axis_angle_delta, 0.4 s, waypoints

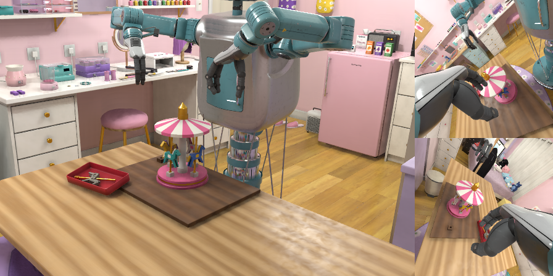R 492 -64 287, 0 0 -100, 54 84 0, 45, tips 15 17 124, 23 77 126, 7 77 125. L 493 346 320, 0 0 -100, -17 99 0, 58, tips 15 -10 125, 24 -84 126, 6 -83 125. Base. Camera 1352 1146 587, -66 -67 -33, -72 70 2

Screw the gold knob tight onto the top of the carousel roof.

done
